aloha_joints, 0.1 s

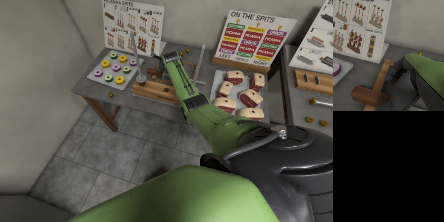R joints 39 9 52 -48 49, 730 -254 85, 30 32 -90, 73 -69 0, 49, tips 15 15 124, 24 79 126, 6 78 125, -10 40 66. Torso joints 695. Base. Camera 111 -27 713, 46 -20 -87, -40 -92 0
[0.682, 0.159, 0.908, -0.834, 0.860, 0.51, 0.015, 0.015, 0.124, 0.024, 0.079, 0.126, 0.006, 0.078, 0.125, -0.010, 0.040, 0.066, 0.695, 0.000, 0.000, 0.000]

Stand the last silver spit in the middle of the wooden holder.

[0.702, 0.155, 0.780, -0.725, 0.850, 0.51, 0.015, 0.014, 0.124, 0.024, 0.079, 0.125, 0.006, 0.079, 0.125, -0.010, 0.040, 0.065, 0.694, 0.000, 0.000, 0.000]
